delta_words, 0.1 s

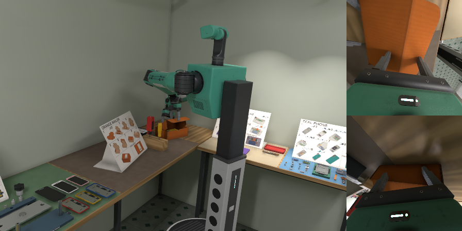R 0 738 2369, -6 89 -46, 77 34 54, 96. L 60 637 2230, 11 99 -12, 66 -17 -73, 75. Base. Camera 801, 2 26 96, 100 -7 0

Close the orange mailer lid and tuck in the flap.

R right 6 down 8 near 7 tipaway 0 L left 1 down 11 tipaway 8 tipleft 8 close 9 B500500500
